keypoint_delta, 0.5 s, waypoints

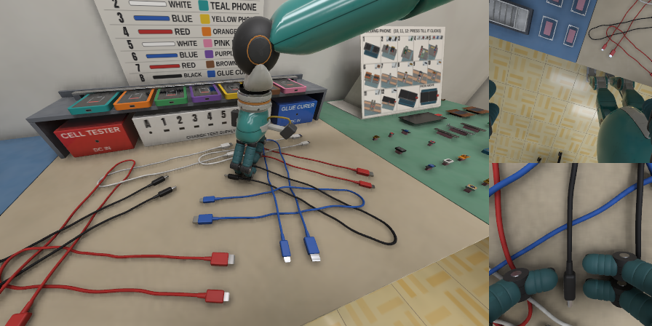R 17 255 297, 0 100 0, -43 0 -90, 19, tips 0 -19 129, 12 17 130, -12 17 130. L -407 -237 -60, 0 100 0, 85 0 53, 126, tips 0 75 145, 12 -74 147, -12 -74 147. Base. Head -32 39. Camera 253, 0 63 78, 100 0 0

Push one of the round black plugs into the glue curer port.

R499501501496499490506499508t500508497i500493499m500493499 L500499500500499500500500499 B500500500
